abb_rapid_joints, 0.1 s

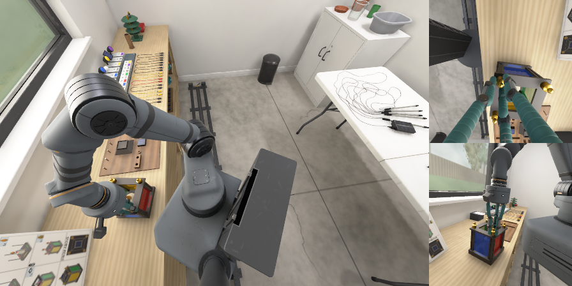R joints 54 -114 27 117 -11 43 63, 313 155 176, 0 -1 -100, 25 97 -1, 20. Torso joints 819. Base. Camera -32 106 838, 23 -48 -85, -90 -43 0
MoveAbsJ [54.3,-114.4,26.8,116.5,-11.2,43.2,63.3], vmax, fine, tool0;
g_MoveTo 20.0;
Set_torso [819.0];
Set_base [0.0,0.0,0.0];

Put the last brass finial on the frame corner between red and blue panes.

MoveAbsJ [57.4,-117.1,28.0,114.6,-11.7,44.3,92.1], vmax, fine, tool0;
g_MoveTo 0.0;
Set_base [-0.1,0.0,0.0];
